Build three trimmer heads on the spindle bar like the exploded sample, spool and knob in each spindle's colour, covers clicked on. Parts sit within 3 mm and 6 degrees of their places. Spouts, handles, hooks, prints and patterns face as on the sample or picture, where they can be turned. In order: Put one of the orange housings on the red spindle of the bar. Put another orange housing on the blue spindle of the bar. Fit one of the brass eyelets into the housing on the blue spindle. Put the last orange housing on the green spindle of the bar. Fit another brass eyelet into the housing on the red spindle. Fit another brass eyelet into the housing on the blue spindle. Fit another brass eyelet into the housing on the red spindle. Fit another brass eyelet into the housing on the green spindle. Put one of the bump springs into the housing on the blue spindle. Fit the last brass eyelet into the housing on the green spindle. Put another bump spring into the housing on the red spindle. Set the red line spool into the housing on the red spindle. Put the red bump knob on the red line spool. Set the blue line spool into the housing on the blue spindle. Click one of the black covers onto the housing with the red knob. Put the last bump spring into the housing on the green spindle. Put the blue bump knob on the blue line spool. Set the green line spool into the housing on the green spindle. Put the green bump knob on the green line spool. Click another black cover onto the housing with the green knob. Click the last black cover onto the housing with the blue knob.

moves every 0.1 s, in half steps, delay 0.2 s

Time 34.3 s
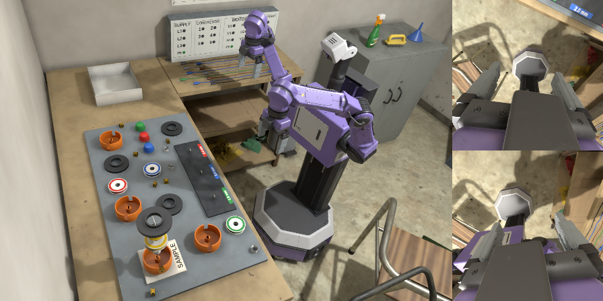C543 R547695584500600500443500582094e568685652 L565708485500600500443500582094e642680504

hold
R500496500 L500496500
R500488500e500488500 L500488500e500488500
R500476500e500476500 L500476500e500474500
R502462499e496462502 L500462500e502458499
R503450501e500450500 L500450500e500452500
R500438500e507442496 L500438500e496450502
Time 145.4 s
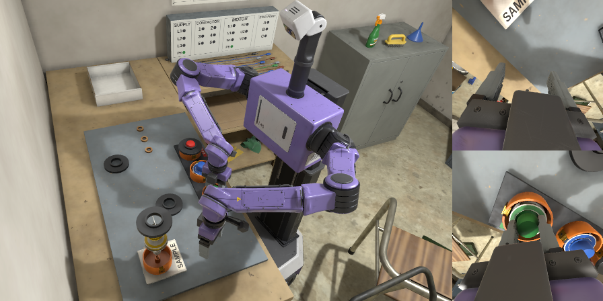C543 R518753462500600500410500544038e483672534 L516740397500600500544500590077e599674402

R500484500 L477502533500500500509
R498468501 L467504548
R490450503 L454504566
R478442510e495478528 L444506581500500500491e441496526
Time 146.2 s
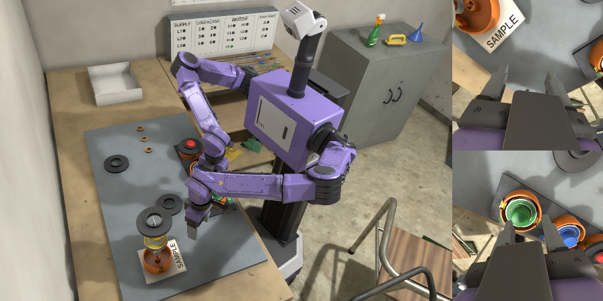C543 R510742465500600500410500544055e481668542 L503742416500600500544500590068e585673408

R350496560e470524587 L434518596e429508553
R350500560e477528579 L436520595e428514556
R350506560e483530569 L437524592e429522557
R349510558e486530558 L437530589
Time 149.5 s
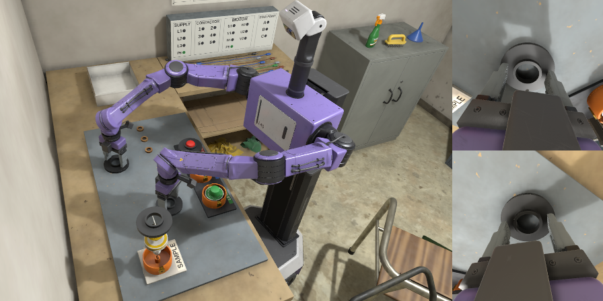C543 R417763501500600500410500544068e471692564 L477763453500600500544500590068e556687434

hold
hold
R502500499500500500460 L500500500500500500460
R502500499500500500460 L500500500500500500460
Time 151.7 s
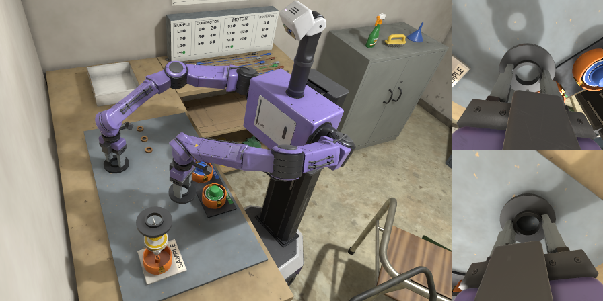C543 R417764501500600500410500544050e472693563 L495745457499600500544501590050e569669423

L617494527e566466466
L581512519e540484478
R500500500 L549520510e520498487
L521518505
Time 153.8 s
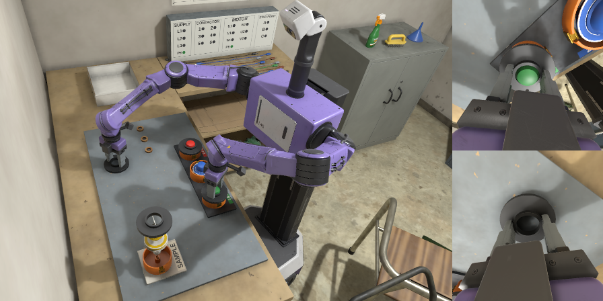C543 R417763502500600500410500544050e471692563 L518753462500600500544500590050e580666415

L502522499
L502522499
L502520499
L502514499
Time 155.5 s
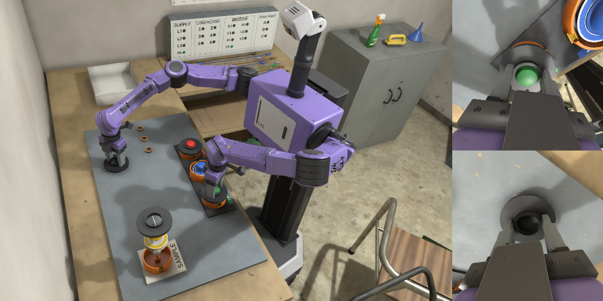C543 R417760501500600500410500544050e472690565 L518753462500600500544500590050e580666415

R626420488 L503496501
R645438486 L502482499
R654452486 L504462498
R659464486e511470533 L520430496e537466496
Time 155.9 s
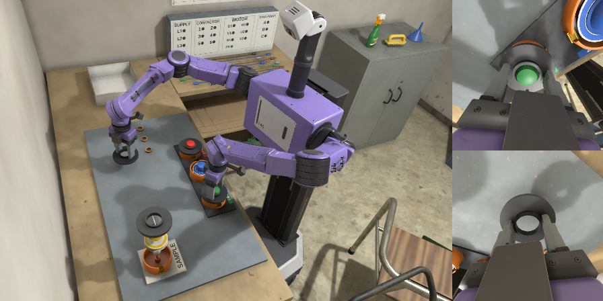C543 R437744499499600500410499544050e473681575 L518752462500600500544500590062e580665415

R661472485e509474520 L543402495500500500532e560454490
R663478485e507476508 L581396490e594450480
R663484485e506472494 L612406484e618456474
R665492484e506472481 L631434480e629474470
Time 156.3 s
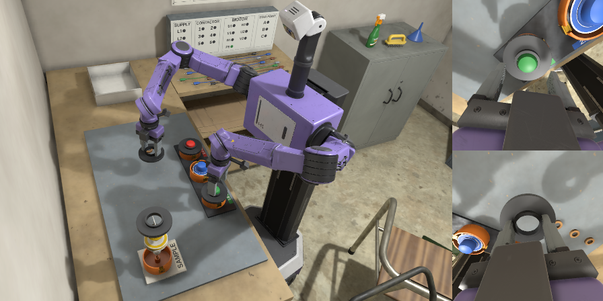C543 R461739497499600500410499544050e475676579 L522740461500600500544500590094e589658413

R662502484e505472468 L627458482499500498500e624492473
R649514484e504476457 L600482486e596504479
R626524488e502482453 L569494492
R585530492 L537498496
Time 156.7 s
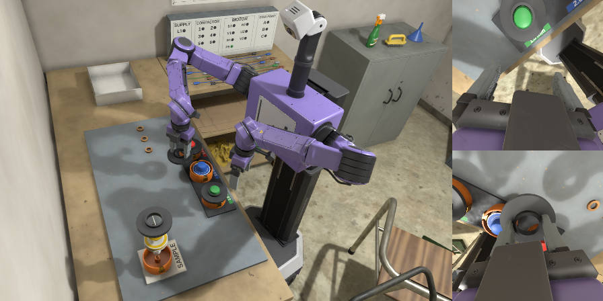C543 R490738494499600500410499544050e476671575 L544728458499600500544500590094e611655408

R548532496
R520524498
hold
hold
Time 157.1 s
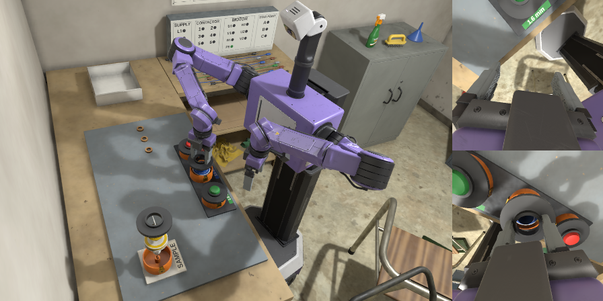C543 R504743493500600500410500544050e476670569 L550728457500600500544500590094e616656407

hold
R501500502
R501504502
R498510501
R500516500
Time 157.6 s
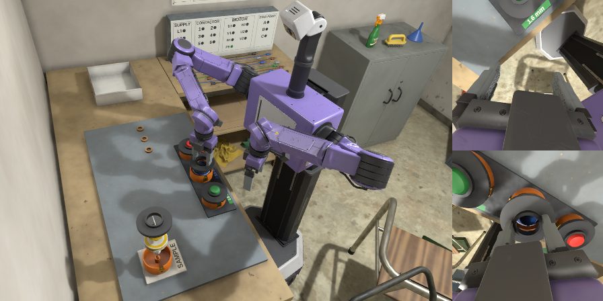C543 R504744493500600500410500544050e476671569 L550728458500600500544500590094e615656407

R500520500
R500522500
R500522500
R500520500
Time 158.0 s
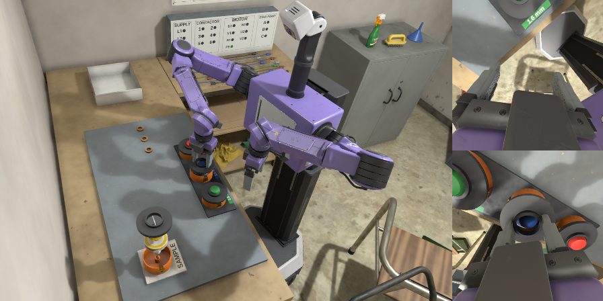C543 R504748493500600500410500544050e475672569 L550728457500600500544500590094e615656407

R500520500
R501520502e495516498
R500520500
R500516500
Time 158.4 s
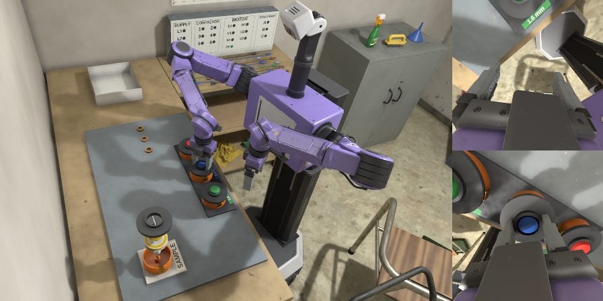C543 R504751493500600500410500544050e475674568 L550728458500600500544500590094e615656407

R500514500
R500516500
R500520500
R500524500
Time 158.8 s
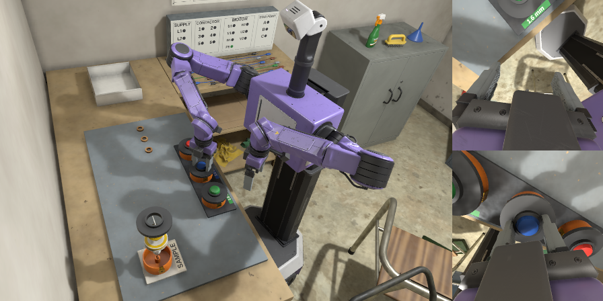C543 R504752493500600500410500544050e474675568 L551728458500600500544500590094e615656407

hold
R500522500
R500514500
R500506500
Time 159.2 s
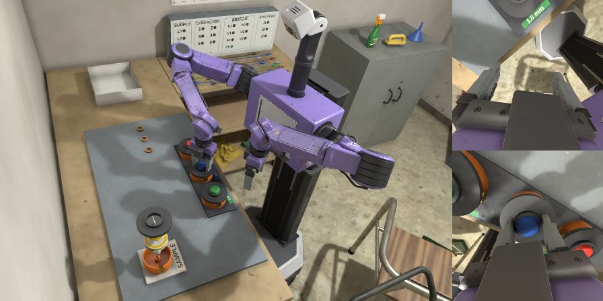C543 R504753493499600500410499544050e474675567 L551728458500600500544500590094e615656407

R500498500
R500492500
hold
hold
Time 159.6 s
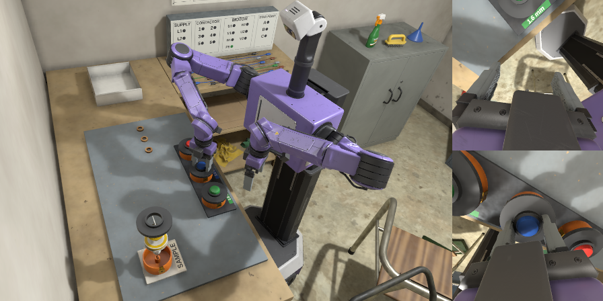C543 R504753493500600500410500544050e474674568 L550728457500600500544500590094e615656407

hold
hold
hold
R500500500
R500502500
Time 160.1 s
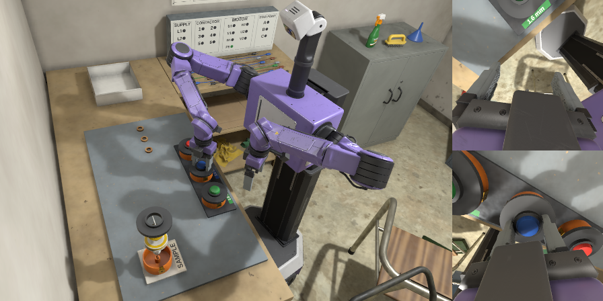C543 R504752493500600500410500544050e474674568 L550728457500600500544500590094e615656407

hold
R502500499500500500512
hold
hold
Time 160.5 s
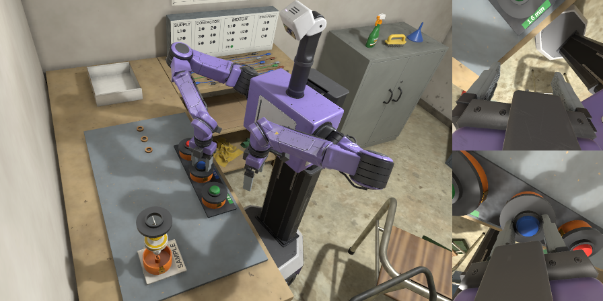C543 R504752493500600500410500544062e474674568 L550728458500600500544500590094e615656407

hold
R501498502
R501484502
R504462503e504486511
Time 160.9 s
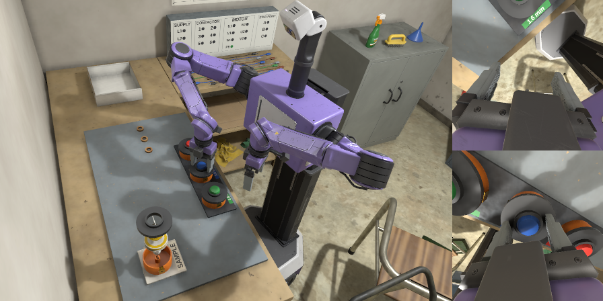C543 R504752493500600500410500544062e474674568 L550728458500600500544500590094e615656407

R513424507e511468517 L500500500
R527396512500500500532e519452522
R552390524e526440522
R573406533e528442519
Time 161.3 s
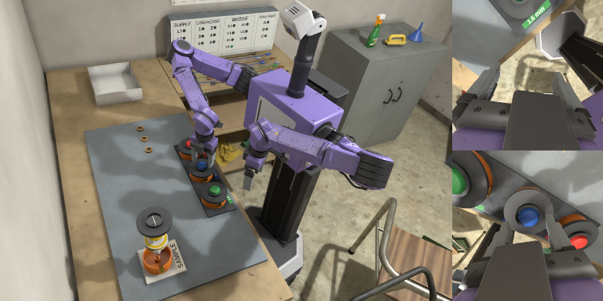C543 R507738494500600500410500544077e476669570 L550728457500600500544500590094e615656407

R571438534e523456513
R555468525e515472506
R531488515e507486501
hold
